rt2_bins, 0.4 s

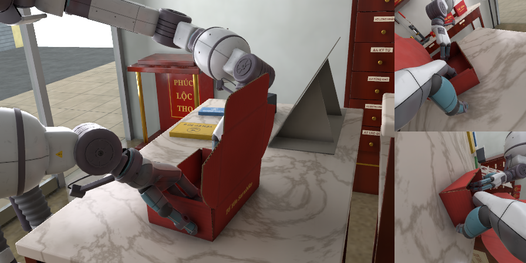R 715 -144 30, 64 -7 -77, 2 100 -7, 3, tips 21 51 152, 29 75 154, 7 73 152. L 704 115 28, -1 -1 -100, 10 99 -1, 55, tips 22 -24 153, 30 -100 155, 6 -100 154. Base. Camera 1013 -736 482, -39 85 -36, 92 40 -6

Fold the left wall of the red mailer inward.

0 128 128 128 128 128 128 255 127 123 130 128 130 129 128 130 129 128 123 129 128 128 128 148 127 126 128 128 128 128 128 128 128 128 128 128
